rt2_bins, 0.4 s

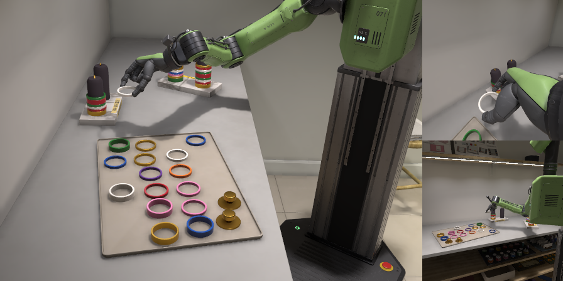R 507 -533 952, 63 -23 -74, -30 -95 4, 36, tips 16 12 125, 15 82 126, 6 44 71, -10 40 63. Base. Camera 1401 349 1450, -74 -49 -47, -57 82 5

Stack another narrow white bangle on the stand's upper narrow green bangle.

0 120 60 146 128 127 78 169 128 128 128 128 128 128 128 128 128 128 128 128 128 128 128
